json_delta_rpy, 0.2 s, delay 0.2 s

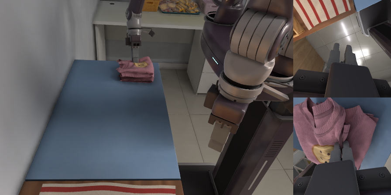R 372 -362 841, -7 41 -91, 15 -90 -42, 7. L 221 352 1050, 0 0 -100, -57 -82 0, 15. Base. Camera 410 660 1391, -9 -79 -60, -100 5 7

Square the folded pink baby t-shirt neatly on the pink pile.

{"right": {"position": {"x": 0.0, "y": -0.9, "z": 2.9}, "rotation": {"roll": 0.5, "pitch": 0.0, "yaw": -0.2}, "grip": 0.07}}
